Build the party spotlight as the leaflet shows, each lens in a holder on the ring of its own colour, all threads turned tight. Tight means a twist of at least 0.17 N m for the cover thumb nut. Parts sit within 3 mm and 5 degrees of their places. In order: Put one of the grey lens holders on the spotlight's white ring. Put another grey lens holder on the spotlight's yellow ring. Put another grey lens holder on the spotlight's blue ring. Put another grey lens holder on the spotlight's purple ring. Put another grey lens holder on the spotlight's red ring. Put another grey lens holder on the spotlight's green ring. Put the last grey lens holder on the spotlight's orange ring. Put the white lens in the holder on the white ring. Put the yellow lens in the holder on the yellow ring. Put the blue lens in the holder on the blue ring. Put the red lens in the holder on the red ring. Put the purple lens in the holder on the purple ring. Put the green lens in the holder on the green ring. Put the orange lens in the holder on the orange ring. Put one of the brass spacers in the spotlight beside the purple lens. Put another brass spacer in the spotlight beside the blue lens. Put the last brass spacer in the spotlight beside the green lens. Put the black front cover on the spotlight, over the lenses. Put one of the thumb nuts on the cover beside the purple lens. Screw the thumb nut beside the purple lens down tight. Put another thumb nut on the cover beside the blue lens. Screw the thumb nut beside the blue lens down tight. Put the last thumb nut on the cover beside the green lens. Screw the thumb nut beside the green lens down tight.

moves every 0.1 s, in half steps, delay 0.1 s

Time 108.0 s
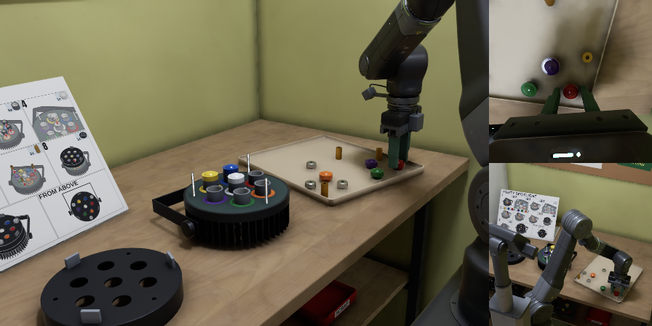C520 R584595509500600500567500574032e581471443

hold
R500488497
R500466497
R492442494
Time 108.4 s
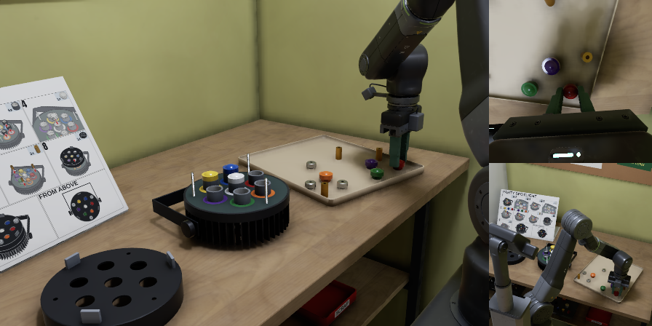C520 R584593509500600500567500574028e582470441

R480424487
R460428473500502500500
R435448459
R422466451500502500500
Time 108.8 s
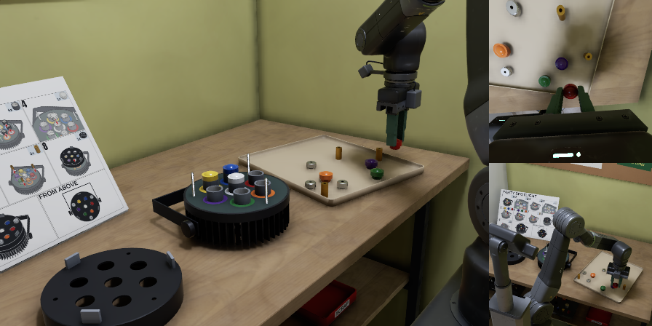C520 R577579506500600501567500574028e581465429

R417474447500502500500
R415474446
R415474446499502502500
R417476447499504502500
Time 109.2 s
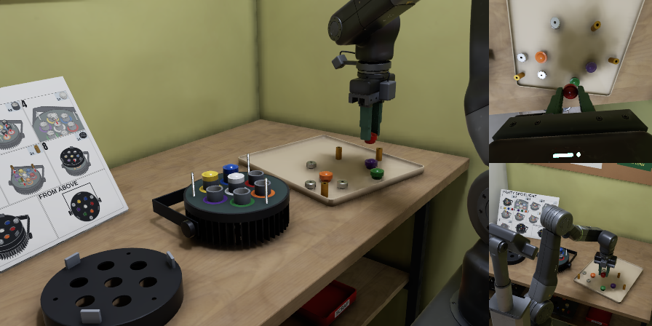C520 R559573494501600501568499573028e579462418

R416476449
R414476447499502502500
R414476447499504502500
R414480447
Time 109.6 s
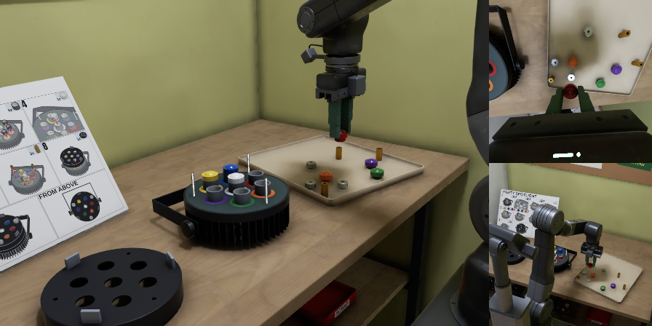C520 R541567483500600501570499571028e577461412

R414486447500502500500
R414492447500502500500
R414496447499502502500
R414498447499502502500
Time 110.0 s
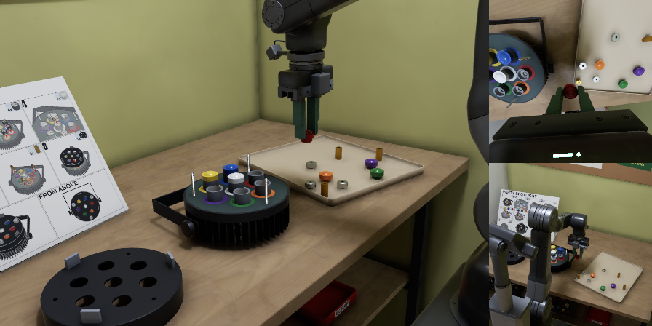C520 R522565471501600501571499570028e573462409

R414500447499504502500
R422504454
R440516466
R462528477
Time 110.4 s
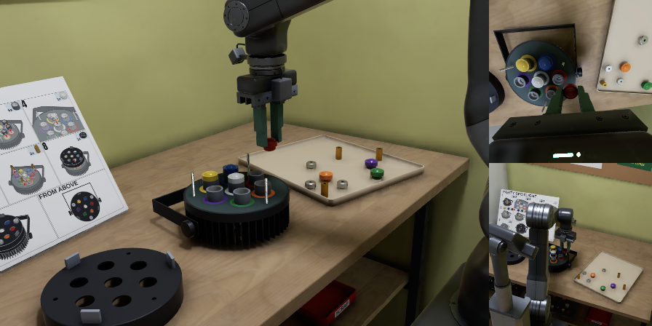C520 R504565461501600500573499569028e566463409

R483540489
R497536498
R500520500
R501506498
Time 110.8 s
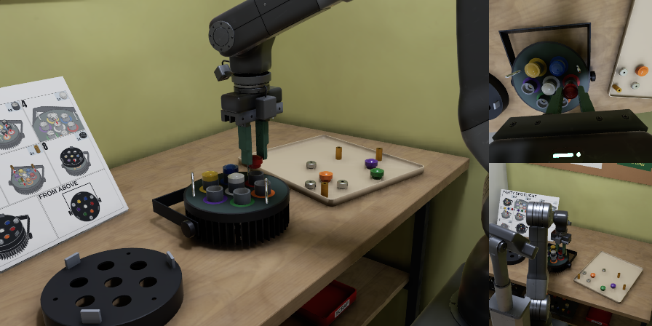C520 R501573459500600500573500569028e561465410

hold
hold
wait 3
R504500501
hold
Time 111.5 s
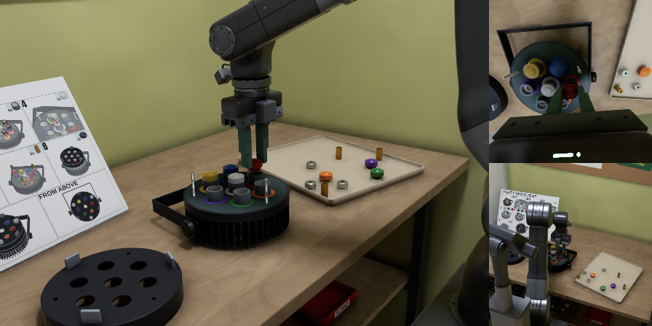C520 R501573459500600500573500569028e561465410

hold
hold
R503504500
R503510500
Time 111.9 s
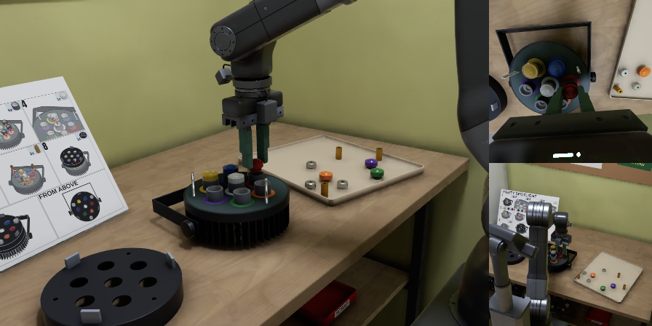C520 R501574459500600500573500569028e561465410

R502514501
R500514500
R501512498
R501508498
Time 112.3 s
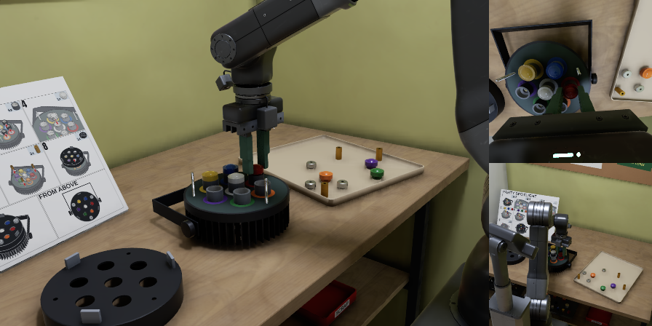C520 R501577459500600500573500569028e560465411

hold
hold
R503502500500502500512
hold
R503502500500500500500
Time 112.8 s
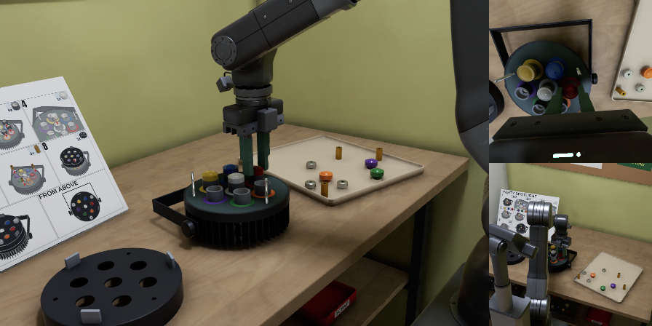C520 R501577459500600500573500568028e560465411

hold
hold
R500498500
R500486500
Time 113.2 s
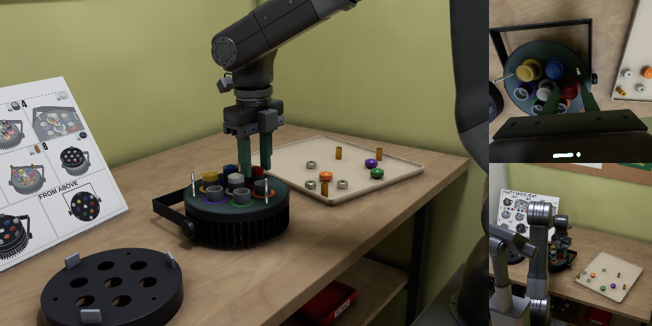C520 R501577459500600500573500568040e560465411

R501464498
R514446508
R534440524
R556452542500498500500
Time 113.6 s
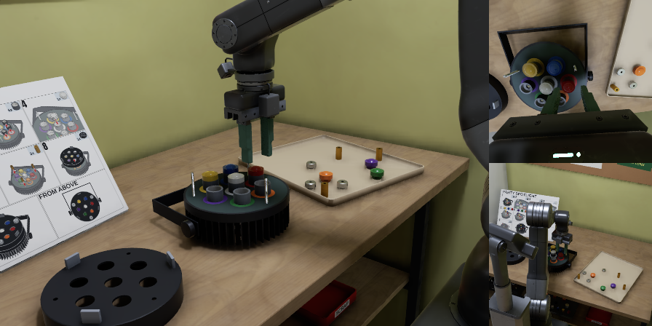C520 R504567462500600500573500568040e566463409

R573476555500496500500
R582496565
R583504566501498498500
R583508563501496498500
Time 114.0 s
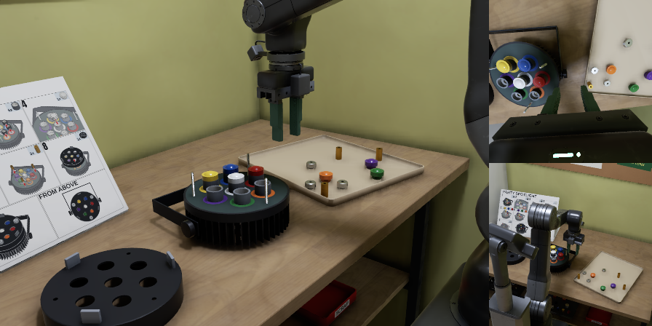C520 R521565475500600500572500570040e572462411

R583514563
R582518565500498500500
R580524563501496498500
R580526563
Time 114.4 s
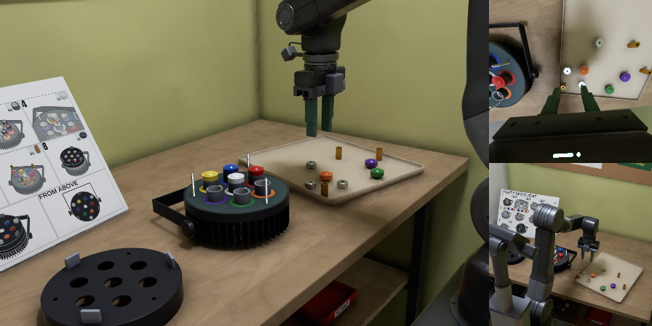C520 R539569489500600500570500572040e574463418

R581526562501498498500
R581526562500496500500
R580526563
R577528561501498498500
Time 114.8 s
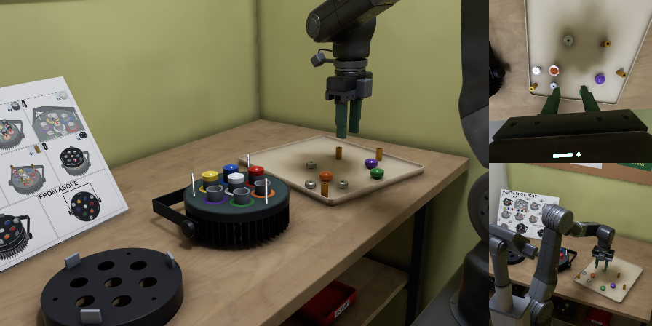C520 R556574503499600499568501573040e576465428

R573528555501498498500
R558534543503498500500
R535542527503498500500
R517538511
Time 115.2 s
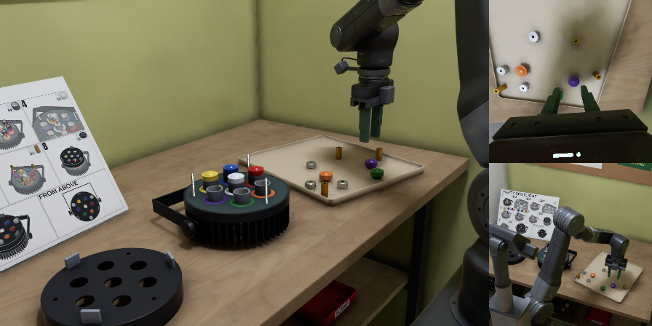C520 R569582513499600500567500574040e577469438

R504520501
R500506497
hold
hold
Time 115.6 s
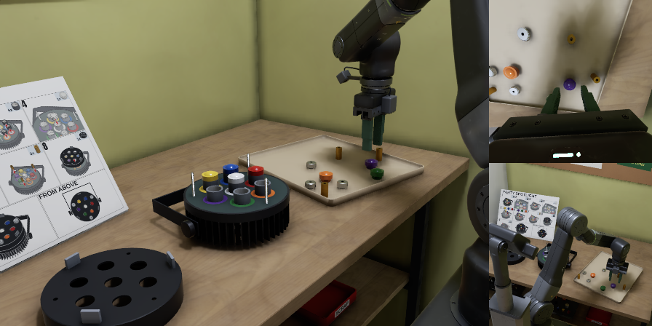C520 R569585513500600500567500575040e577470440

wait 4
R497498498
hold
R500498497
hold
R501502498
